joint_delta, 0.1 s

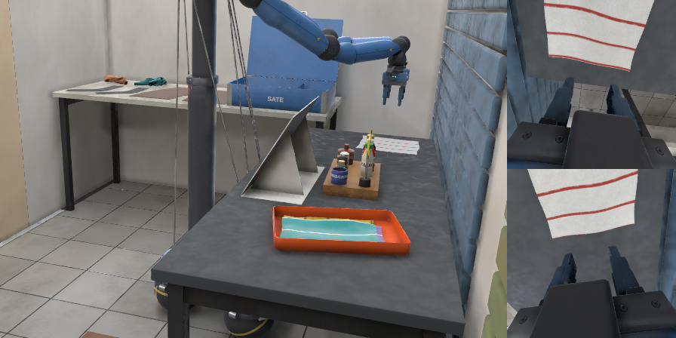R joints -22 53 45 0 -98 -51, 664 22 204, 0 0 -100, 96 -29 0, 49. L joints -1 55 41 0 -96 -105, 717 201 204, 0 0 -100, -96 29 0, 49. Torso joints 748. Base. Camera 141 -2203 568, -2 96 -29, 100 3 4

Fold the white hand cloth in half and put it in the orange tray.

R500501510500490500500 L500501507500492500500 T473 B500500500
